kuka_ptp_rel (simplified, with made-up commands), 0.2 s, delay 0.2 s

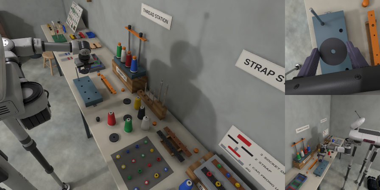R joints -102 110 93 112 97 85 -104, 556 419 190, -1 43 -90, 100 4 1, 56. Torso joints 663. Base. Camera 345 -571 830, 45 60 -67, 84 -54 8

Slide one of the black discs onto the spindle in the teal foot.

PTP_REL {A1 -1.42, A2 -0.42, A3 0.40, A4 -1.74, A5 0.50, A6 -1.07, A7 3.90}
GRIP(41.8)
